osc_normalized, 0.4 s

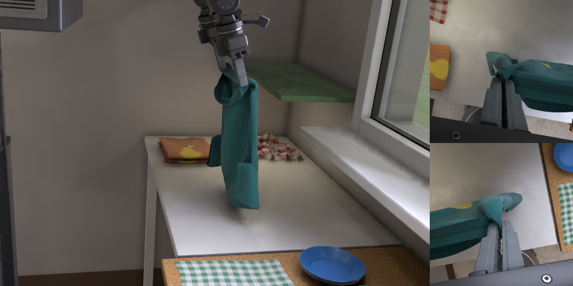R 555 -59 1132, 33 3 -95, 10 -99 1, 5. L 533 158 1131, 32 3 -95, 9 -100 0, 3. Base. Camera 316 -1285 1386, 14 94 -32, 99 -12 8

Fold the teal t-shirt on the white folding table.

[0.180, 0.018, -0.176, 0.020, -0.120, 0.001, 0.95, 0.179, 0.016, -0.175, 0.013, -0.120, 0.007, 0.94, 0.000, 0.000, 0.000]
